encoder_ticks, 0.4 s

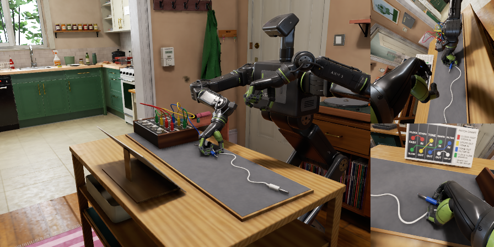R joints 80 10 -93 91 36 -64 113, 535 127 9, 9 49 -87, 99 -16 1, 8, tips 18 32 107, 18 65 108, 6 44 74, -10 40 66, -21 39 60. L joints 85 77 -60 119 100 -61 -21, 447 256 202, 35 -1 -94, -49 85 -20, 13, tips 17 -27 107, 18 -67 107, 6 -43 75, -10 -40 67, -22 -40 59. Torso joints 337. Base. Camera 1173 1028 450, -48 -84 -27, -86 50 -3
2956,2157,988,3082,2460,1323,3339,8,18,32,107,18,65,108,6,44,74,-10,40,66,-21,39,60,3013,2925,1361,3397,3187,1355,1811,13,17,-27,107,18,-67,107,6,-43,75,-10,-40,67,-22,-40,59,337,0,0,2048

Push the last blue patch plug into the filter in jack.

2954,2156,986,3080,2457,1324,3340,0,19,43,101,20,52,102,6,44,70,-10,40,63,-21,39,57,3014,2925,1361,3397,3187,1354,1811,13,17,-27,106,18,-67,107,6,-43,75,-10,-40,66,-21,-40,59,337,0,0,2048
